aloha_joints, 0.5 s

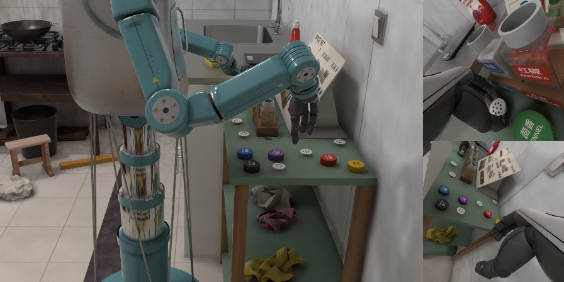R joints 17 34 4 103 65 -95 -47, 422 -309 213, 0 0 -100, 50 86 0, 54, tips 15 12 124, 21 81 126, 4 81 125. L joints -12 44 -7 93 3 -63 81, 334 517 15, 0 0 -100, -50 -87 0, 33, tips 15 -20 125, 21 -69 126, 4 -68 126. Torso joints 479. Base. Camera 187 -1385 680, 2 91 -41, 100 -2 1
[-0.207, 0.763, -0.119, 1.617, 0.056, -1.106, 1.422, 0.34, 0.015, -0.020, 0.125, 0.021, -0.069, 0.126, 0.004, -0.068, 0.126, 0.304, 0.586, 0.068, 1.791, 1.142, -1.652, -0.814, 0.56, 0.015, 0.012, 0.124, 0.021, 0.081, 0.126, 0.004, 0.081, 0.125, 0.479, 0.000, 0.000, 0.000]

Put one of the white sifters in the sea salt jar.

[-0.237, 0.799, -0.081, 1.701, 0.095, -1.165, 1.413, 0.16, 0.017, -0.045, 0.119, 0.020, -0.053, 0.121, 0.005, -0.061, 0.122, 0.304, 0.587, 0.068, 1.792, 1.142, -1.652, -0.814, 0.56, 0.015, 0.013, 0.124, 0.021, 0.081, 0.126, 0.004, 0.081, 0.125, 0.479, 0.000, 0.000, 0.000]
